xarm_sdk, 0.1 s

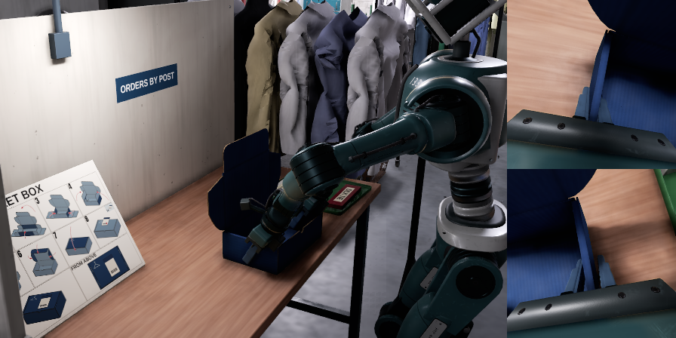R 422 -49 29, 49 -13 -86, -23 -97 1, 23. L 484 193 27, 51 -13 -85, -23 -97 1, 9. Base. Camera 69 1440 738, 29 -89 -34, -95 -31 1
right.set_servo_cartesian([422.1, -49.5, 29.3, 179.2, -30.7, -12.9])
right.set_gripper_position(179)
left.set_servo_cartesian([484.0, 193.2, 26.6, 179.4, -31.6, -12.9])
left.set_gripper_position(70)
base.move(0.0, 0.0, 0.0)

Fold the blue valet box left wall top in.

right.set_servo_cartesian([405.0, -46.7, 75.0, 179.1, -24.7, -12.7])
right.set_gripper_position(308)
left.set_servo_cartesian([485.6, 194.2, 26.6, 179.0, -31.9, -12.3])
left.set_gripper_position(0)
base.move(0.0, 0.1, 0.0)
